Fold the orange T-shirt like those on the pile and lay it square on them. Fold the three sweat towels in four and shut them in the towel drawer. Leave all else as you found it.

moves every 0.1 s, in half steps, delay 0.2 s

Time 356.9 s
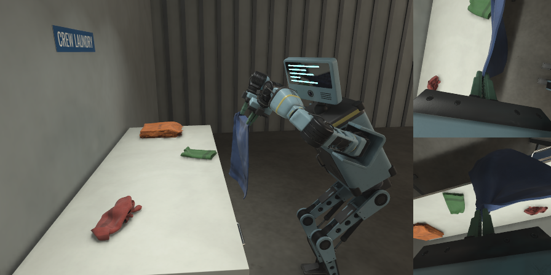C518 R547594646460592498503499400005e595572714 L550596592457584532590544506004e606584513

R473570497501498484500 L475570498499500483500
R470568496501500485500 L471568499499500483500
R467566497501500485500 L467566497501500484500
R465564499501500485500e482528479 L463566496501500484500
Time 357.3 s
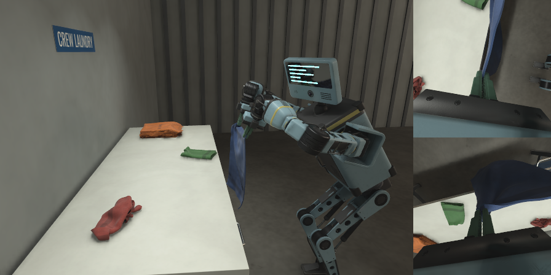C518 R542610645472596499503499400005e590580711 L545612592467589532594532506004e603591514

R463564498501500485500 L461564497501500484500
R461562497501500485500 L460562499501500484500
R459562497501500485500 L460562499501500484500
R454558497500500487500 L457560496501500484500e479518537
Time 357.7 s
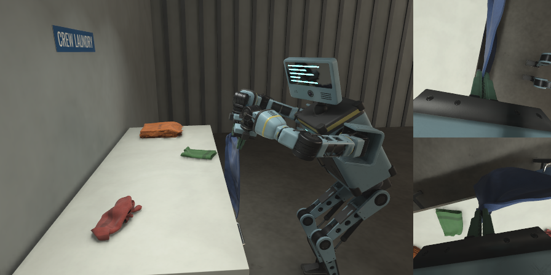C518 R534625645484599499503499400005e586588706 L537626591479592533598520506004e598599520

R453556497501500490500 L455558495501500485500e477518543
R453554497501500490500 L453554497500500487500
R453552497501500490500 L453552497500498487500
R459536497501500492500 L460536499501498490500
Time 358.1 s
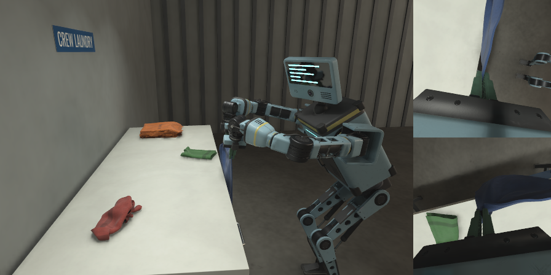C518 R524638644494600500503500400005e582595695 L527640590491594534600507506004e593604529

R473526497 L473526499500500494500
R487512500 L488512498499500497500
R496502501500500500500
hold
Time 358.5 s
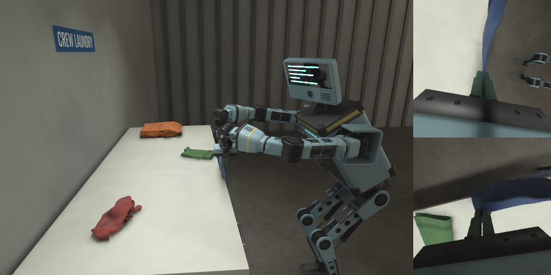C518 R516645644500600500503500400005e581599686 L520647590498594535600500506004e590606539

hold
hold
hold
hold
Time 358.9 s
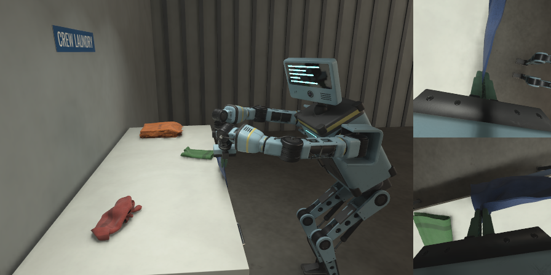C518 R516645644500600500503500400005e581599685 L520647590498594534600500506004e590606538

R500500500
hold
hold
hold
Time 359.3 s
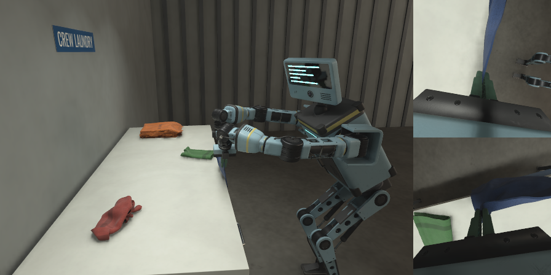C518 R516645644500600500503500400005e581599685 L520647590498594534600500506004e590606538

hold
hold
hold
B504500500
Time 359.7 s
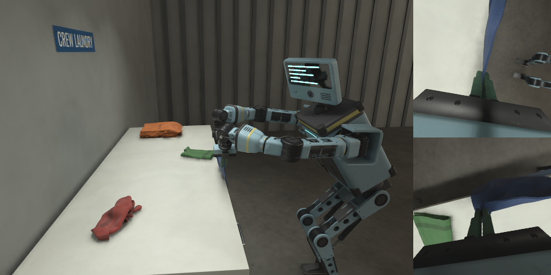C518 R516645644500600500503500400005e581599685 L520647590498594534600500506004e590606538

B513500500
B524500500
B534500500
B543500499
